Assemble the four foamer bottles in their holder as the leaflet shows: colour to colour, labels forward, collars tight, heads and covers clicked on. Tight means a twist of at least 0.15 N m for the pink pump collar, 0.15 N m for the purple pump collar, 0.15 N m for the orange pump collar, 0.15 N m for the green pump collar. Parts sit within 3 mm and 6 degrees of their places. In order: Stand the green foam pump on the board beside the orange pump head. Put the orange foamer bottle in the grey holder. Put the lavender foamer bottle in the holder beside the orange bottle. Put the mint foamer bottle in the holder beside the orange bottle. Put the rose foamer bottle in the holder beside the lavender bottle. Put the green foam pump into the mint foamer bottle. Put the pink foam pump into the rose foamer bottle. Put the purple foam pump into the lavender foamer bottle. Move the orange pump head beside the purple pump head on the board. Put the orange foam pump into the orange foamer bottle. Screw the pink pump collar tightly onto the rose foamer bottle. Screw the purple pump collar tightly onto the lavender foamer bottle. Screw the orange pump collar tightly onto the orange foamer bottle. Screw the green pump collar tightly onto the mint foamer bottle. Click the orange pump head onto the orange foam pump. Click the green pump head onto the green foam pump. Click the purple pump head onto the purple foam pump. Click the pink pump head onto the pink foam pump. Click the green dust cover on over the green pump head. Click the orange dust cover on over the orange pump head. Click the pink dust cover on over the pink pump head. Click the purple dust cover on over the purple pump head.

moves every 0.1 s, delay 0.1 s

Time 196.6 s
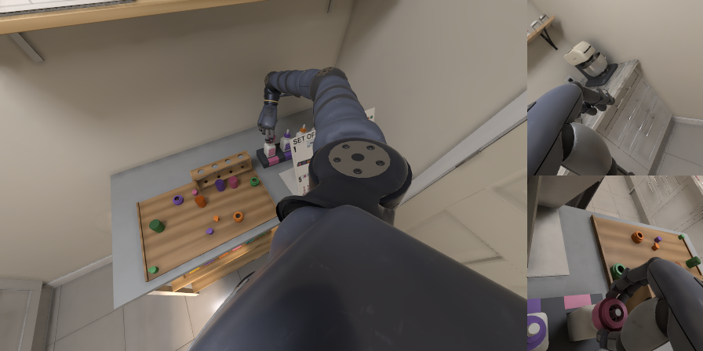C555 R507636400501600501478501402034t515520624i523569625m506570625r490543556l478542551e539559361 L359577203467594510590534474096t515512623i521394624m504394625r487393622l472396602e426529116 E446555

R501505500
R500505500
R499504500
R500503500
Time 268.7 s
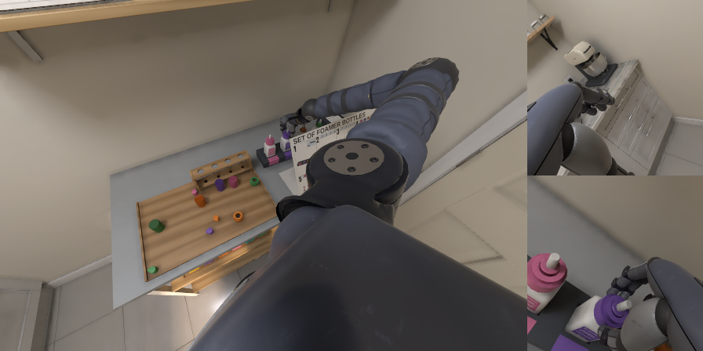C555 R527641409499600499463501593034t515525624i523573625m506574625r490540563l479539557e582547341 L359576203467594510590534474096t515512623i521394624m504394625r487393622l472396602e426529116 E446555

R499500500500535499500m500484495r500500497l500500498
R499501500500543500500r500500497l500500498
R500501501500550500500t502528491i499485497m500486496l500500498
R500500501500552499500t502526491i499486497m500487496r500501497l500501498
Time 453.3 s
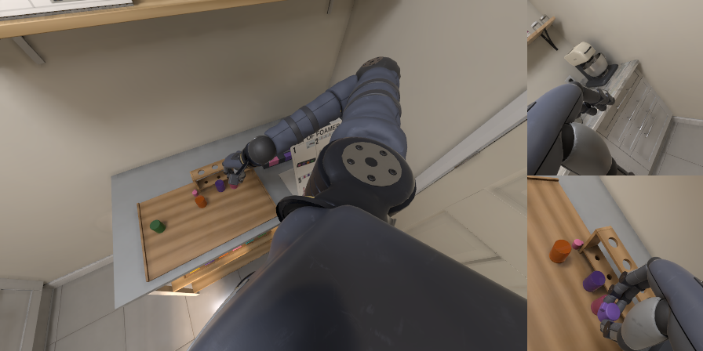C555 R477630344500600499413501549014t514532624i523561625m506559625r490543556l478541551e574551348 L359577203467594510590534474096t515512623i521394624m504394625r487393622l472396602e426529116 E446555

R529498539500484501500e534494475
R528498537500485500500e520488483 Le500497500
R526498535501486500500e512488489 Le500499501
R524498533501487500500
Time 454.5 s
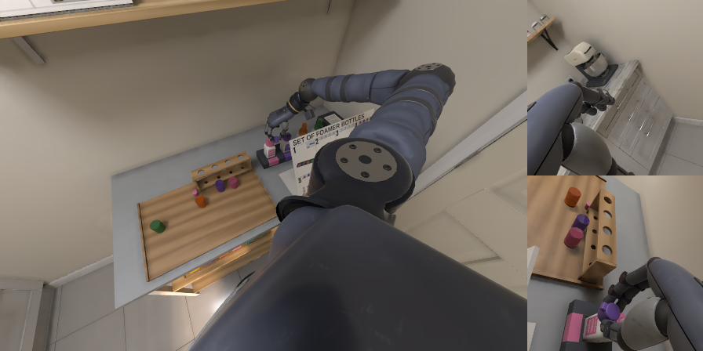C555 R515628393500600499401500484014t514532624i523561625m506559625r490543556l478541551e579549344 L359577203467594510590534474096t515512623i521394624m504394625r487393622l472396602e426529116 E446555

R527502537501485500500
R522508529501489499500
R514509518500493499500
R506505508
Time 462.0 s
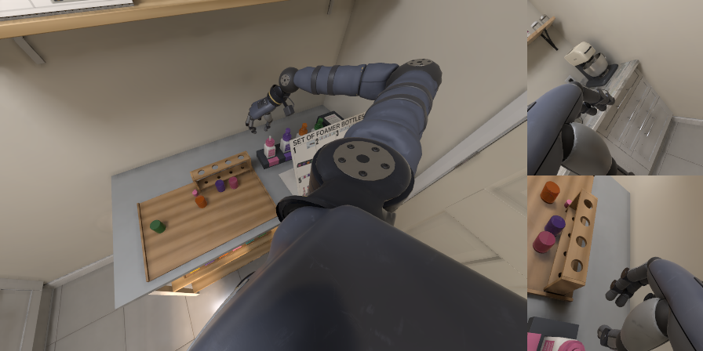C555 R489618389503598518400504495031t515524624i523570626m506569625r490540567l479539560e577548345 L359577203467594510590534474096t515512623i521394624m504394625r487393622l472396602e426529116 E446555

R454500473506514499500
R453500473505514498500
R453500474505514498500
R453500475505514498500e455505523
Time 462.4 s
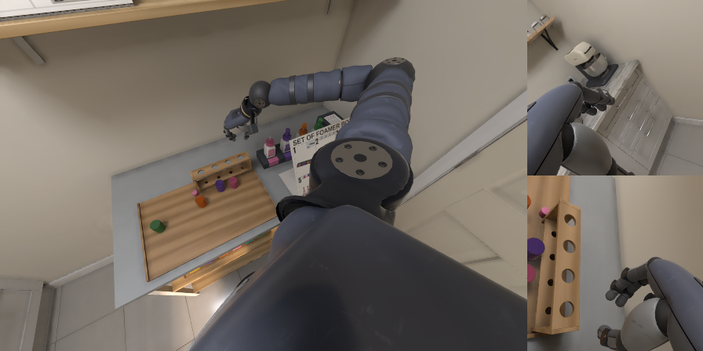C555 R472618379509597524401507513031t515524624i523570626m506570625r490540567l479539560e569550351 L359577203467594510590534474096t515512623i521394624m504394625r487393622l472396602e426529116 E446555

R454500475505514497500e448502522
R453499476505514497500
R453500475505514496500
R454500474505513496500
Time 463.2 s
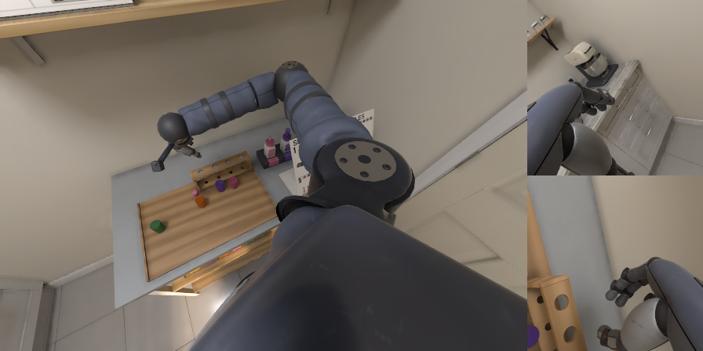C555 R429618355532590528417513555031t515524624i523570626m506570625r490540567l479539560e507556359 L359577203467594510590534474096t515512623i521394624m504394625r487393622l472396602e426529116 E446555

R459517477504513495500
R466529481503513496500
R479541489502511496500
R493548496502508497500e477525480
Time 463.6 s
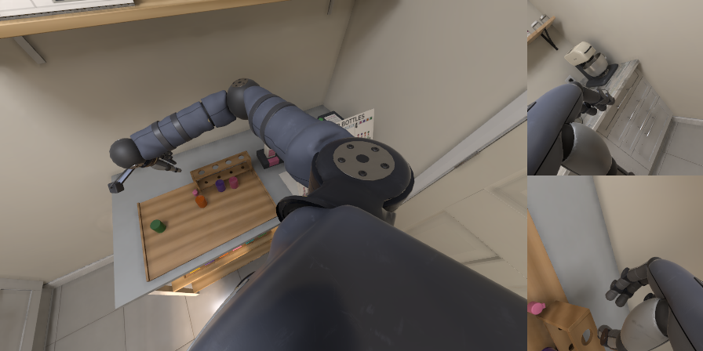C555 R415630347544586524430516570031t515524624i523570626m506570625r490540567l479539560e484564348 L359577203467594510590534474096t515512623i521394624m504394625r487393622l472396602e427529116 E446555

R504552498501504499500e491524487
R510551498
R516546497
R519539496
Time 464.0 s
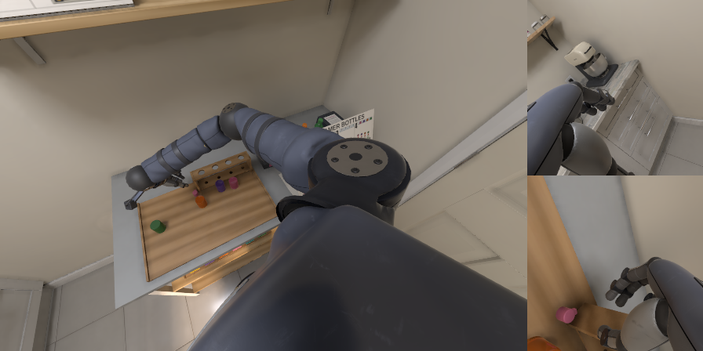C555 R417650346546585523433516573031t515524624i523570626m506570625r490540567l479539560e481572344 L359577203467594510590534474096t515512623i521394624m504394625r487393622l472396602e426529116 E446555

R513523497
hold
hold
R500500500
R500502500
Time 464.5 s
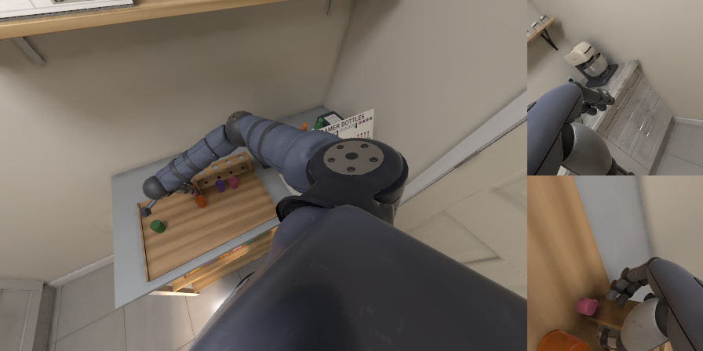C555 R421658345546586524433516573031t515524624i523570626m506570625r490540567l479539560e484578344 L359578203467594510590534474096t515512623i521394624m504394625r487393622l472396602e426529116 E446555

R500509501
R501516502
R501519501e496507494
R500518500501499500500
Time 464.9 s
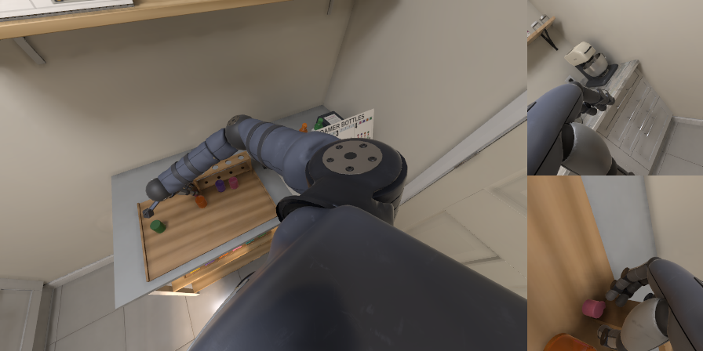C555 R421664346546586523433516573031t515524624i523570626m506570625r490540567l479539560e483581342 L359577203467594510590534474096t515512623i521394624m504394625r487393622l472396602e426529116 E446555

R500513500
R500509500
hold
hold
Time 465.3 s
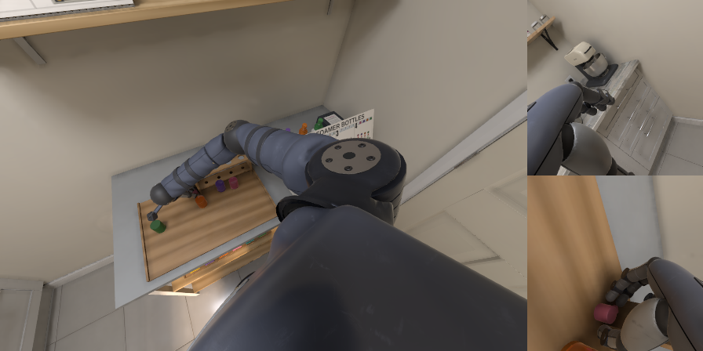C555 R421668346546585525433515572030t515524624i523568625m506570625r490540567l479539560e482583340 L359578203467594510590534474096t515512623i521394624m504394625r487393622l472396602e426529116 E446555

Ri501502500
hold
Rt500504500i501498500m500497500
Rt500511501i501490501m500489501
hold
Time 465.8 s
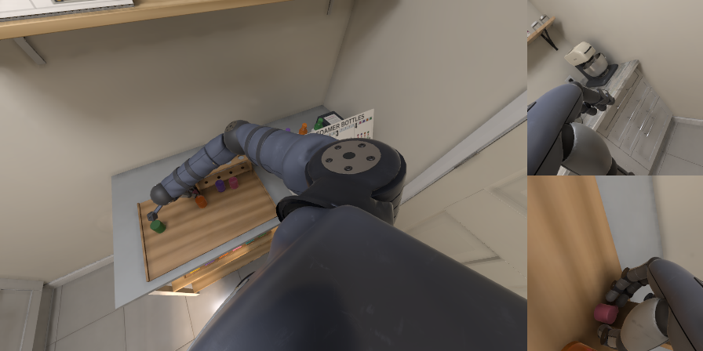C555 R421668346545585525433515572023t515527624i523566625m506566625r490540567l479539560e482582340 L359578203467594510590534474096t515512623i521394624m504394625r487393622l472396602e426529116 E446555

Rt500504499i500499499m500498499r500500499l500500499
Rt501509496i499501498m500498497r500500497l500500498
Rt502516494i499499498m500495496l501500497
Ri499497499r500500497
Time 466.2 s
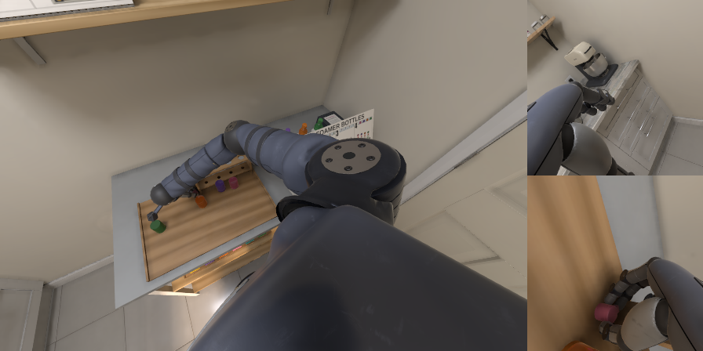C555 R421668346546585525433515572018t515531624i523563624m506565625r490540564l479539558e482583340 L359578203467594510590534474096t515512623i521394624m504394625r487393622l472396602e426529116 E446555

Ri499495499m500492497r500500497l501501497
Rt501512497r500500497
Rr500500497l500500498
Ri500495499r500500497l500500498
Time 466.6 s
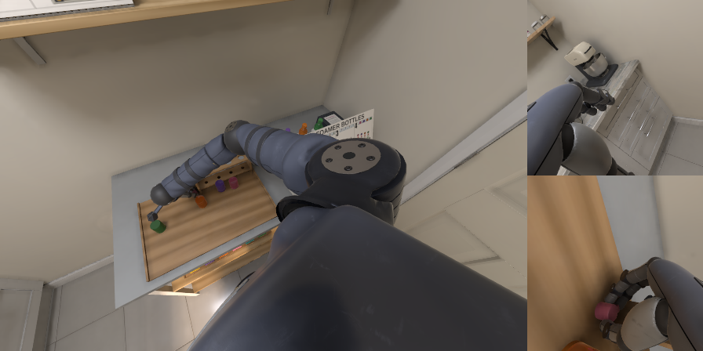C555 R421668346546585525433515572018t515531624i523563624m507565625r490540561l479540555e482583340 L359578203467594510590534474096t515512623i521394624m504394625r487393622l472396602e426529116 E446555

hold
Rt501513496r500501497l500501498
hold
hold
R499499498499501500500r499501499l500501498
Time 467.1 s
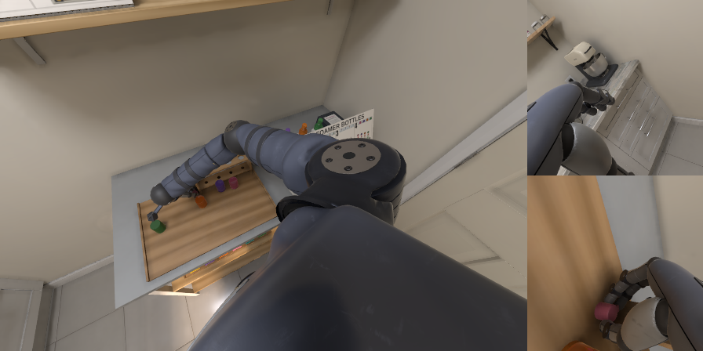C555 R421668346546585525433515572018t515531624i524563625m507565625r490541557l479541552e482583340 L359578203467594510590534474096t515512623i521394624m504394625r487393622l472396602e426529116 E446555

R497497496499502500500
R491495490500505500500t501510497i499496499m499493498
R485495485500508500500t501508498i499497499m499494498r500501499
R482498481500508500500
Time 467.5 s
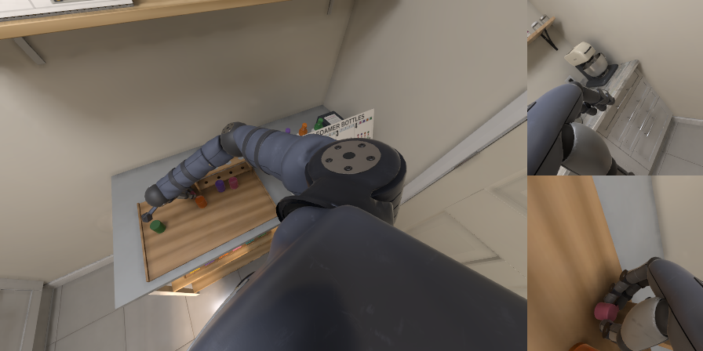C555 R417666342547586521438516577018t516531624i523563625m506565625r490542557l478541551e478583336 L359577203467594510590534474096t515512623i521394624m504394625r487393622l472396602e426529116 E446555

R483501481501508499500t500508498r500502499
R487503485501507500500
R491504491500504500500
R497504497500502500500
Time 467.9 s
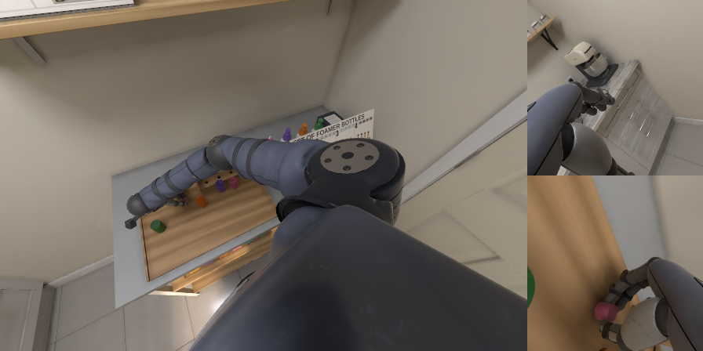C555 R412667336549585517446515583018t516531624i523563625m506564625r490543556l478541551e472585329 L359578203467594510590534474096t515512623i521394624m504394625r487393622l472396602e427529116 E446555

R500503499
R500501500
R500501500t500510497
Rt500512496i500496499m500493497
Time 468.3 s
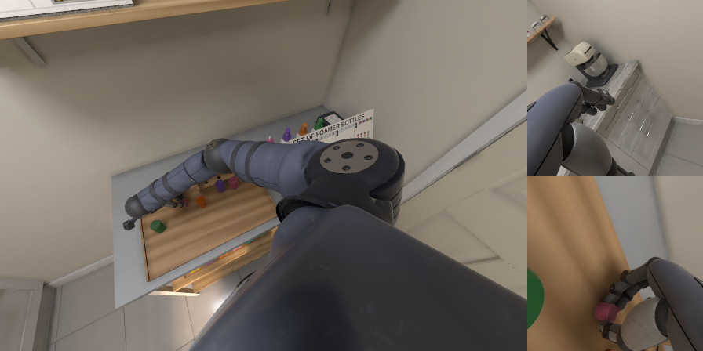C555 R411668335549585516447515583018t515531624i523563625m506564625r490543556l478541551e470586327 L359577203467594510590534474096t515512623i521394624m504394625r487393622l472396602e426529116 E446555

Rt500513496i500495499
Rt500510497i500496499m500494498
Rt500503500i500499500m500498500
Rt500499500i500501500m500501500
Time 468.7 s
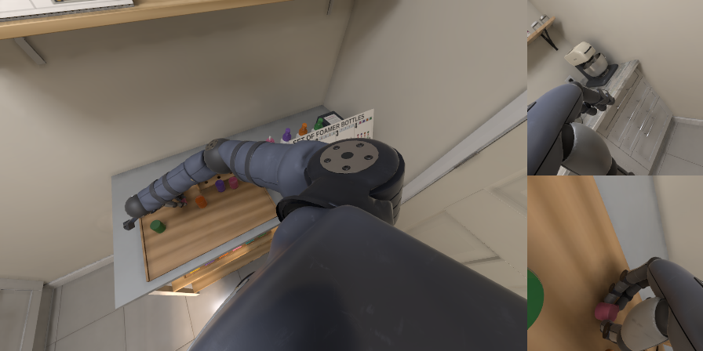C555 R411668335549585516447515583018t515530624i523563625m506565625r490543556l478541551e470586327 L359577203467594510590534474096t515512623i521394624m504394625r487393622l472396602e426529116 E446555

Rt500498500i500503500m500502500
Rt500497500i500504500m500504500
Rt500496500i500506500m500505500
Rt500487500i500516501m500512500r500498504l500500503
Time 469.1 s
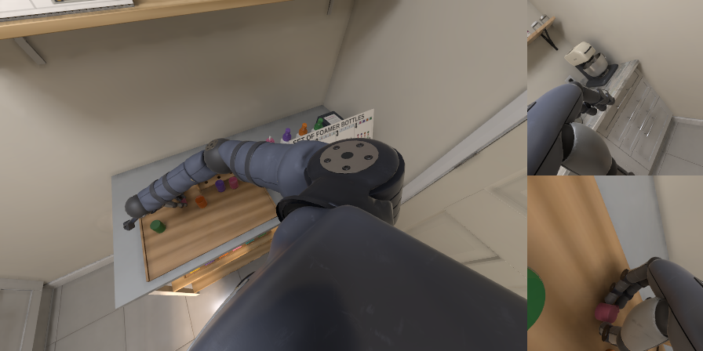C555 R411668335549585516447515583025t515527624i523564624m506569625r490543556l478541551e471586327 L359578203467594510590534474096t515512623i521394624m504394625r487393622l472396602e426529116 E446555

Rt500487500i500521501m500511500r500499503l500499503
Ri501522501r500498507l501498506
Ri502519500r500499504l500499504
Ri502515500r500500504l500500503
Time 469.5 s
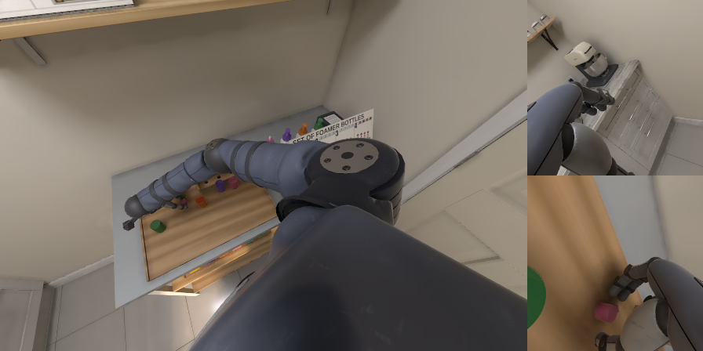C555 R411668335549586516446515583050t514514624i522580624m506579625r490541562l479540556e470586327 L359577203467594510590534474096t515512623i521394624m504394625r487393622l472396602e426529117 E446555

Rr500500502l500500502
Ri503510500r500500502
hold
Ri503508501r500500502l501500501
Ri503508501r500499501
R500502502499499500500i504507501r500499501
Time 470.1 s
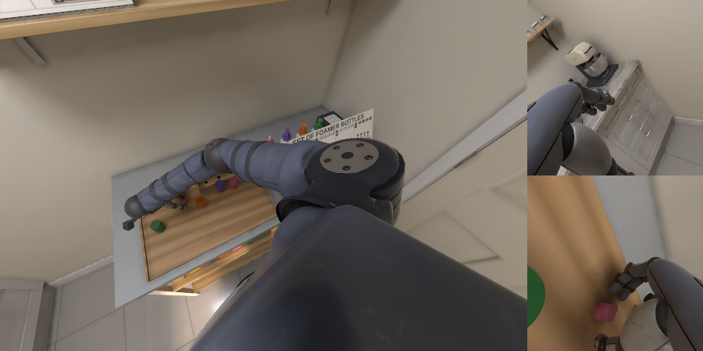C555 R411667335549586517446514583053t515514624i523583625m506579625r490541566l479540559e470586327 L359577203467594510590534474096t515512623i521394624m504394625r487393622l472396602e426529117 E446555

R501496502498495502500i504507501l500499501
R501490501497490505500i503505500e513489523
R502489501495485508500i500497500
R503491500494482510500i498492500
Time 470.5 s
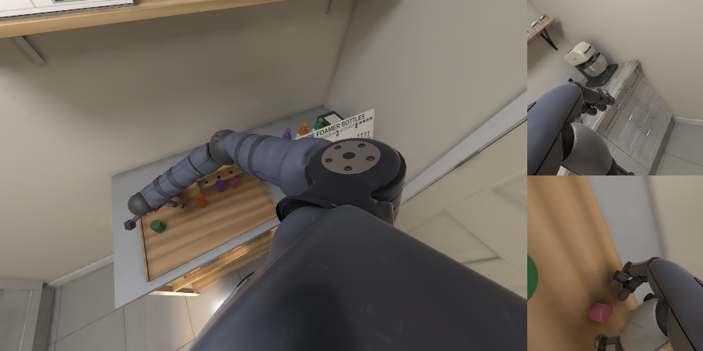C555 R411664335540590520434513574055t515514624i526588626m506579625r490540566l479539560e477582335 L359577203467594510590534474096t515512623i521394624m504394625r487393622l472396602e427529116 E446555

R504493500493480511500i498492500
R503493500492479511500
R503494500491479510500
R502495501490480509500e530489521
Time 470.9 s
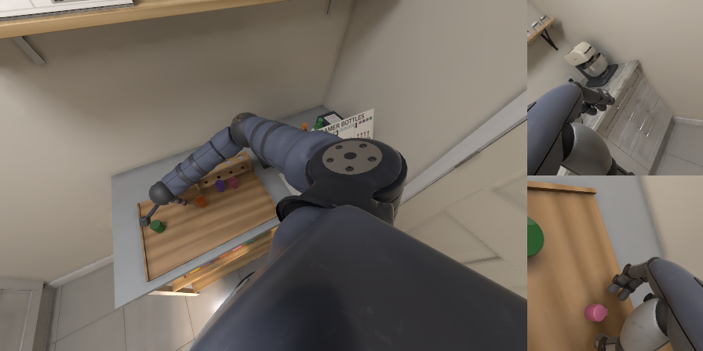C555 R411661335519597518413508548051t515514624i524580626m506579625r490540566l479539560e490579347 L359577203467594510590534474096t515512623i521394624m504394625r487393622l472396602e426529116 E446555

R502495501490480508500
R502495501489479508500
R502495501488479507500
R502495501489481506500
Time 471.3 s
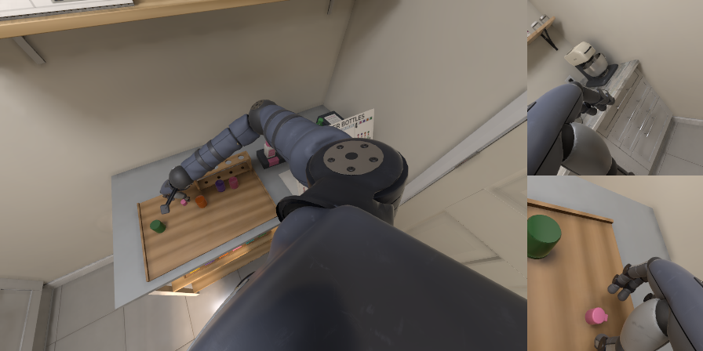C555 R412660334505600508402503522051t515514624i524580626m506579625r490540566l479539560e499576353 L359577203467594510590534474096t515512623i521394624m504394625r487393622l472396602e426529116 E446555

R501497502493489504500
hold
R499500500
hold
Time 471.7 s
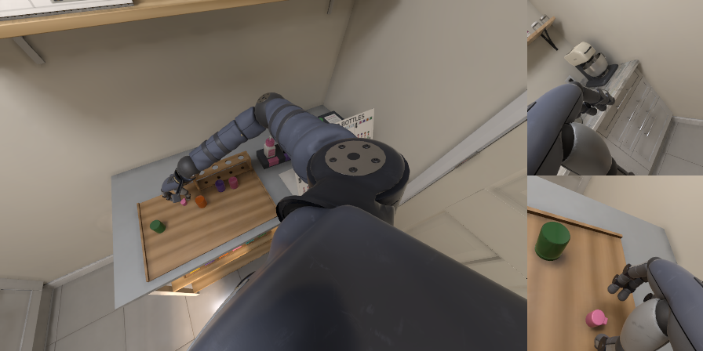C555 R412658334500600500400500508051t515514624i524580626m506579625r490540566l479539560e503572355 L359577203467594510590534474096t515512623i521394624m504394625r487393622l472396602e426529116 E446555

hold
hold
R500509500t500508500i500491500m501492500
R500518501t500512500i500487500m501488500
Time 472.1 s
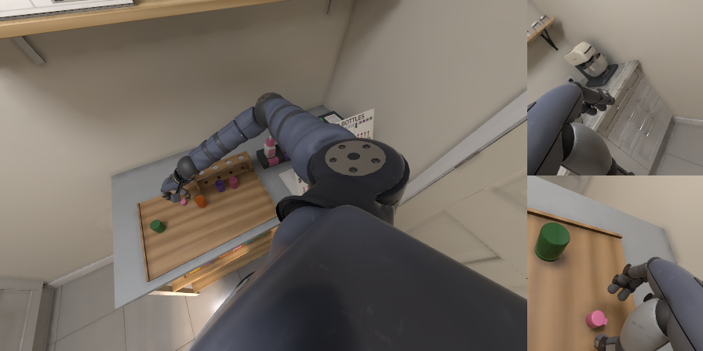C555 R412660335500600500400500508048t515515624i524578626m506578625r490540566l479539560e503573355 L359577203467594510590534474096t515512623i521394624m504394625r487393622l472396602e426529116 E446555

R500520501i500487500m500488500
R500518500t500510500i499486500m500488500e493508495
R500513500500499500500t500509500i500493500m500490500e495503497
R500508500t500509500i500493499m500495500
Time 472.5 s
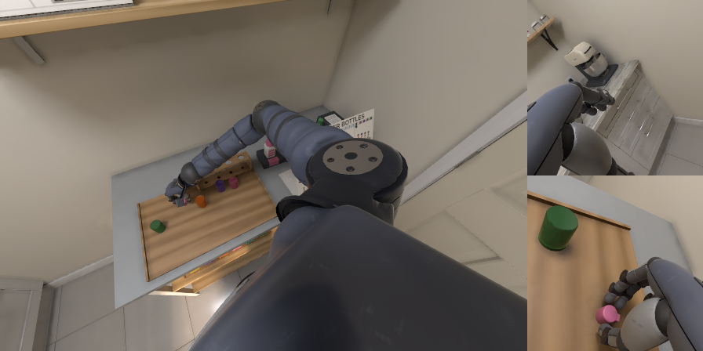C555 R412668335500600500400500507018t515529624i524562626m507562626r490540566l479539560e501576353 L359577203467594510590534474096t515512623i521394624m504394625r487393622l472396602e426529116 E446555

R501504500t501499500i500497499
Rt501504498i499495498m500497498r500500499l500501499
Rt502510496i498493498m500494497r500500497l501500497
Rt501512496
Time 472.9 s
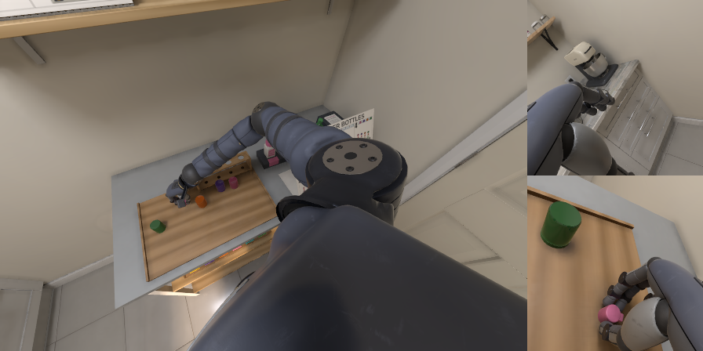C555 R412668335500600500400500507015t515529624i524559625m507560625r490540565l479539559e501577353 L359577203467594510590534474096t515512623i521394624m504394625r487393622l472396602e426529116 E446555

Rt501509498i499495499m499497499r500500497l501501497
Rr500500497l501501497
hold
Rm500497499r500500497l500500498
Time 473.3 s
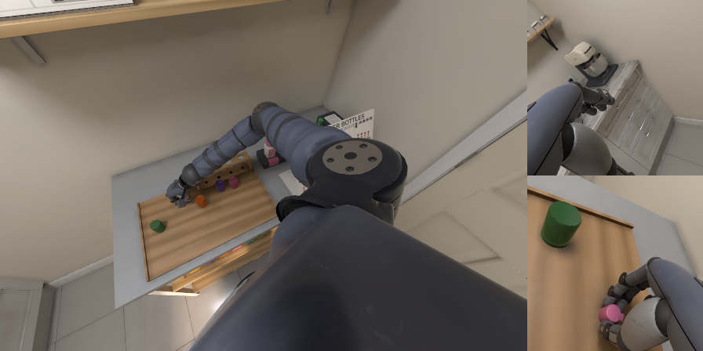C555 R412668335500600500400500507015t515530624i524559625m506560625r490540560l479540554e501577353 L359577203467594510590534474096t515512623i521394624m504394625r487393622l472396602e426529116 E446555

hold
Rr500501497l500500498
R500498500t501512497i499493498m500496498l500501498
R500486500t501513496m500495498r500501498
R499470500t501508498i499495498m500497499l500501499
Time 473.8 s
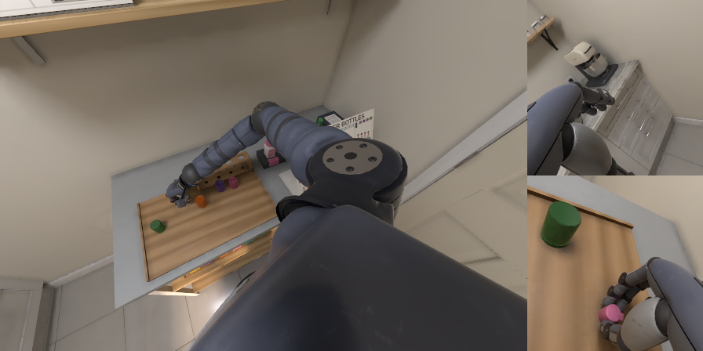C555 R412666335500600500400500507014t514530624i524559626m506560625r490541558l479541552e502576353 L359577203467594510590534474096t515512623i521394624m504394625r487393622l472396602e426529116 E446555

R499456500r499501499l500501499
R501450501500502500500
R504450502500510500500i499494498r500501499e511477509
R509455505500520499500t501510497m500496498r500501499e514481508
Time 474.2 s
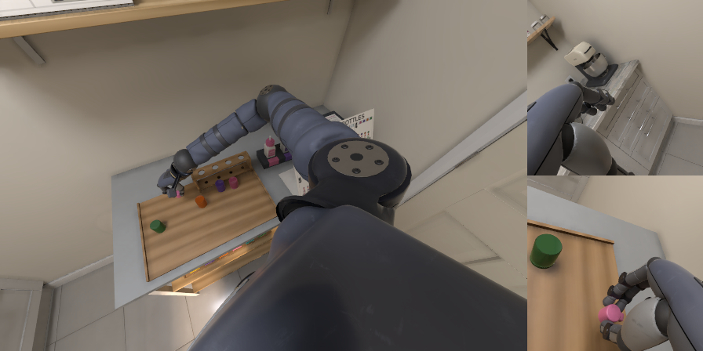C555 R413646335500600500401500514015t515530624i524559625m506560625r490542557l478542551e506565358 L359577203467594510590534474096t515512623i521394624m504394625r487393622l472396602e426529116 E446555

R517463512500525499500t501512497i499493498m500495498
R525471518500528500500t501513496r500501499
R531481522500529500500t501514496i498491498m500493498
R535490524500529499500
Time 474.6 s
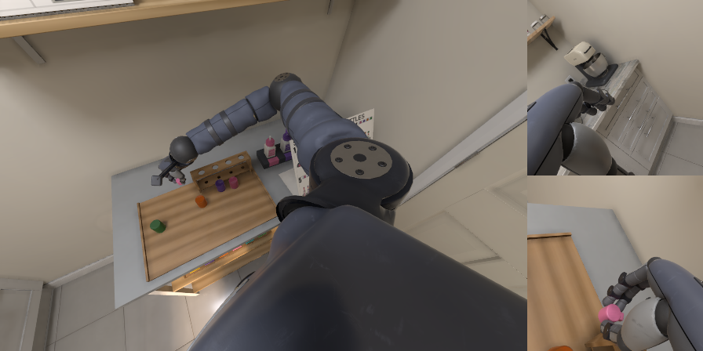C555 R423632342500600500415500552014t514531624i524559626m506560625r490543556l478542551e516562361 L359577203467594510590534474096t515512623i521394624m504394625r487393622l472396602e426529116 E446555

R536496525500529499500e522497503
R536498525500529499500e520497502
R536499526500528499500e520498501
R537499526500529499500e520498501
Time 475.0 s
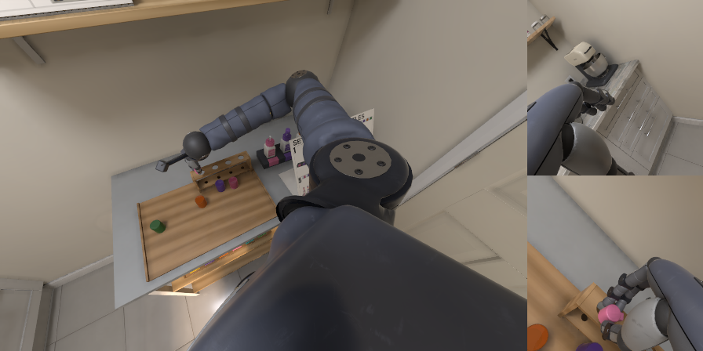C555 R439631353500600500445500583014t514531624i524559626m506560625r490543556l478542551e526561361 L359577203467594510590534474096t515512623i521394624m504394625r487393622l472396602e426529116 E446555

R537499526500529500500
R537499525500529500500
R537499525500529499500
R536498525500528499500
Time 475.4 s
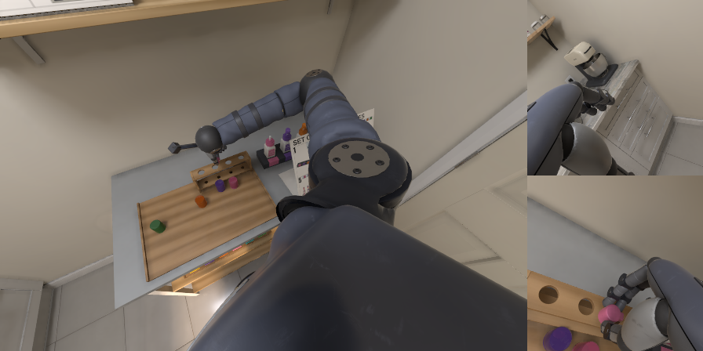C555 R455629364499600500486500599014t514531624i524559626m506560625r490543556l478542551e534560361 L359577203467594510590534474096t515512623i521394624m504394625r487393622l472396602e426529116 E446555

R536498525500528499500t503514496m499493497
R536498525500529499500e514495499
R536498525500529499500e513494499
R536498526500528499500e513496498
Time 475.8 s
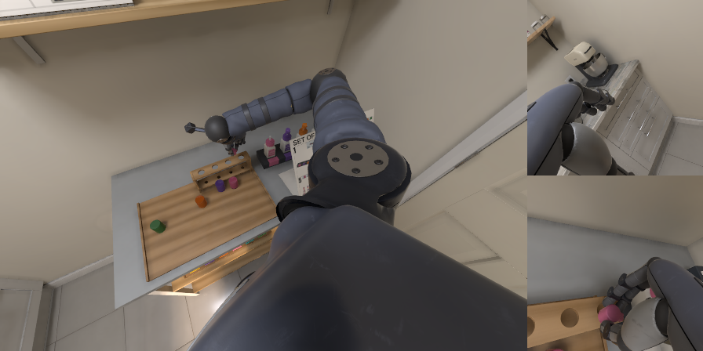C555 R469629374499600500524500597014t514530624i524559626m506560625r490543556l478542551e540559361 L359577203467594510590534474096t515512623i521394624m504394625r487393622l472396602e426529116 E446555

R536498526500528500500t502512497i499492497m500495498e514496498
R537498525500528500500t502509498i499493498m500496498
R537497525500529499500
R536497525500529499500t502510497
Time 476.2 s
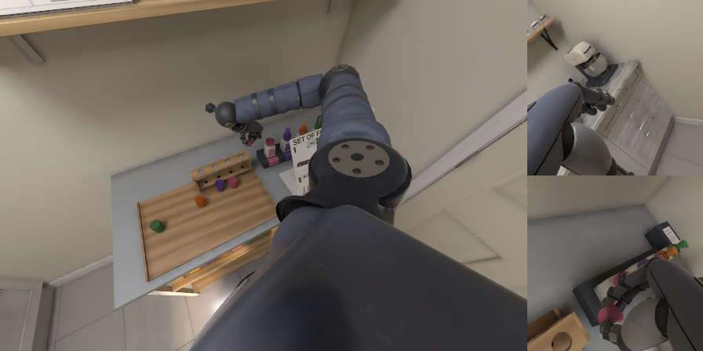C555 R487627387500600500567501574014t515530624i524558626m506559625r490543556l478542551e547557359 L359577203467594510590534474096t515512623i521394624m504394625r487393622l472396602e426529116 E446555

R536499525500528500500
R535500524500527500500
R531505521500524499500
R525509517500519499500
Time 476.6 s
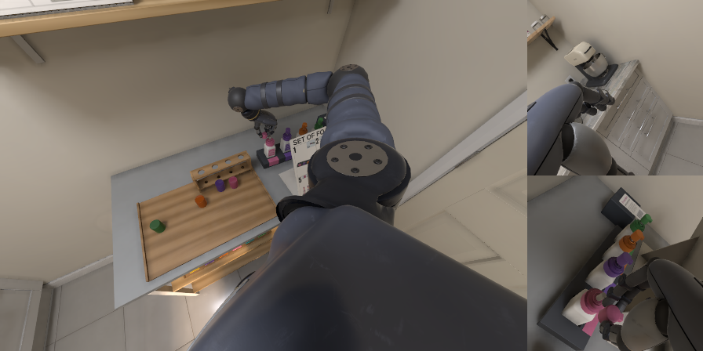C555 R502628397500600499591501541014t515530624i524559626m506559625r490543556l478542551e551557358 L359577203467594510590534474096t515512623i521394624m504394625r487393622l472396602e426529116 E446555

R513507510500511500500
R504502503
hold
hold
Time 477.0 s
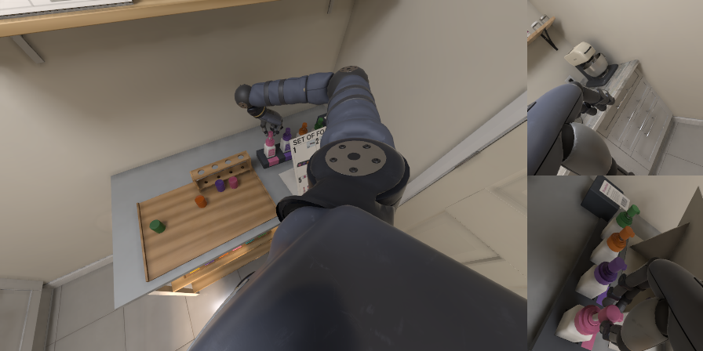C555 R506629399499600499595501532014t515530624i524559626m506559625r490543556l478542551e551557358 L359577203467594510590534474096t515512623i521394624m504394625r487393622l472396602e426529116 E446555

R499500501502502497500
R499502503504504494500
R498503502503503496500
R499503500
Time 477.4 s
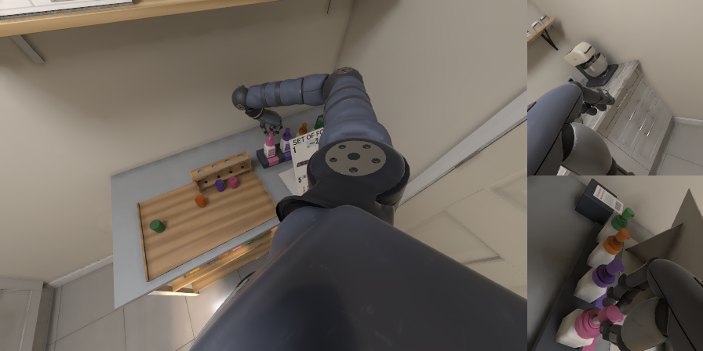C555 R506630400505600503596495528014t515530624i524559626m506559625r490543556l478542551e548559359 L359577203467594510590534474096t515512623i521394624m504394625r487393622l472396602e426529116 E446555

R500502500
R501503500
R501504500
R500504500
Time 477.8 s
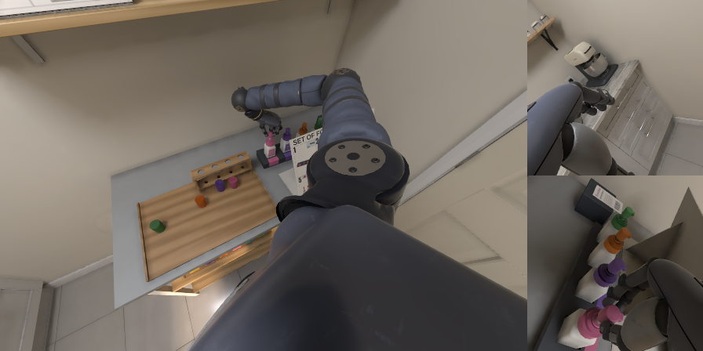C555 R506631400505600503596495528014t515530624i524559626m506559625r490543556l478542551e547559359 L359577203467594510590534474096t515512623i521394624m504394625r487393622l472396602e426529116 E446555

Rt501511497i498493497
Rt501513497i498492497
Rt501514496i498491496m500495498
Rt501515496
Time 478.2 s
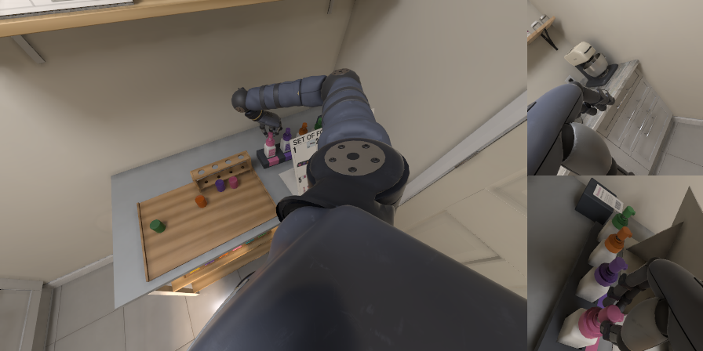C555 R506632400505600503596495528014t514530624i524558626m506559625r490543556l478542551e547559359 L359577203467594510590534474096t515512623i521394624m504394625r487393622l472396602e426529116 E446555

R500502499
R500504499
R500505500
R500506500
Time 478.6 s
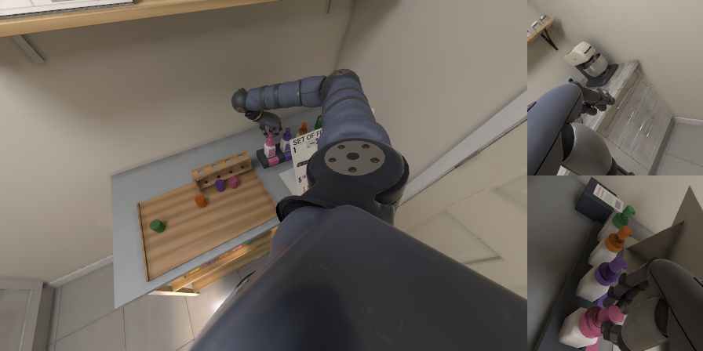C555 R506632400505600503596495528014t514530624i524558625m506559625r490543556l478542551e547559359 L359577203467594510590534474096t515512623i521394624m504394625r487393622l472396602e426529116 E446555

R500507500
R500508500
R500509500
R501508500
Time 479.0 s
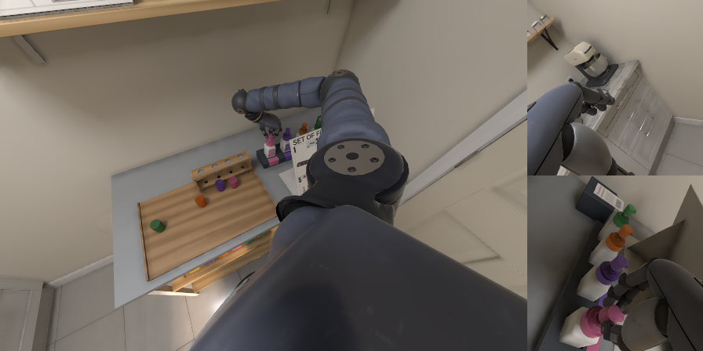C555 R506634400505600504596495528014t514530624i524558625m506559625r490543556l478542551e547560359 L359577203467594510590534474096t515512623i521394624m504394625r487393622l472396602e426529116 E446555

hold
hold
R500501501500500500500
hold
hold
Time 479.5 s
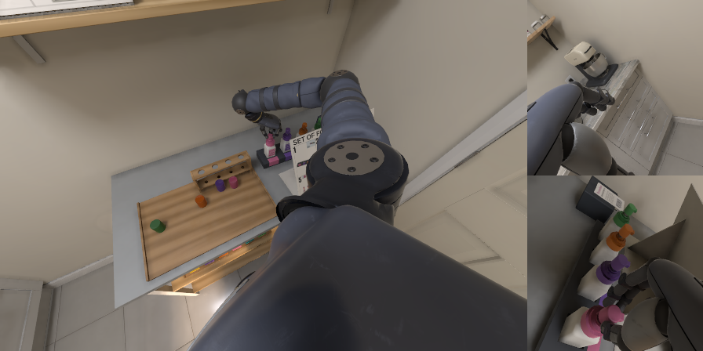C555 R506633400505600504596495528014t514530624i524558625m506559625r490543556l478542551e547560359 L359577203467594510590534474096t515512623i521394624m504394625r487393622l472396602e426529116 E446555

hold
Rt503515496
R500500500
hold
hold
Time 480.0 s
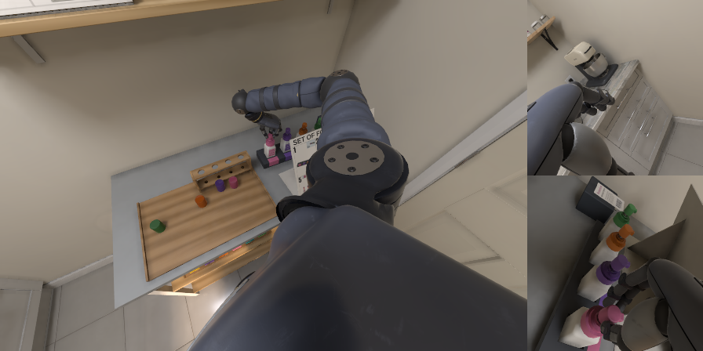C555 R506633400505600504596495528014t514530624i524558625m506559625r490543556l478542551e547560359 L359577203467594510590534474096t515512623i521394624m504394625r487393622l472396602e426529116 E446555

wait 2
R500502500t502509498i499495499m500497499
R500504500t500502500i500499500m500499500
R500506499t500499500i500501500m500501500
Rt500498500i500502500m500503500
Rt500497500i500503500m500504500
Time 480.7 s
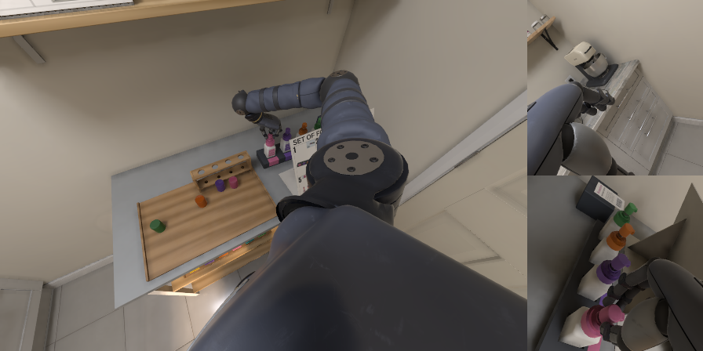C555 R506635400505600504596495528017t514528624i524560626m506561625r490543556l478542551e546560359 L359577203467594510590534474096t515512623i521394624m504394625r487393622l472396602e426529116 E446555

Rt500494500i500509500m500508500r500499501l500499501
R501500500t501491500i500512500m500510500r500499502l501498503
Rt501495500m500508500r500498506l501498505
Rt501498500r500499504l500499504
